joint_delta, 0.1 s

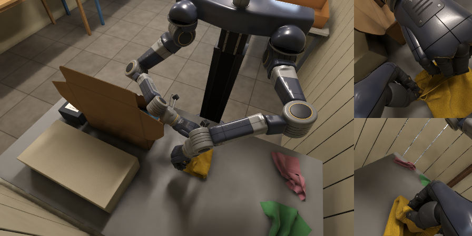R joints 50 49 -88 100 92 -59 -54, 394 2 866, 0 34 -94, 0 94 34, 0, tips 15 39 124, 22 52 126, 3 48 125, -13 47 122, -27 49 109. L joints 13 88 -103 67 104 -64 -39, 512 9 864, 0 34 -94, 0 94 34, 0, tips 14 -41 125, 22 -51 126, 5 -52 125, -12 -47 122, -27 -49 109. Torso joints 547. Base. Camera 848 81 1642, -55 -21 -81, -40 92 4

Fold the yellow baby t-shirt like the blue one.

R529478474480507501449500t505536481i497476489m502491494l499500500 L480477489481485520503500t506462479i496522489m500512494r500500500l500500500 T503
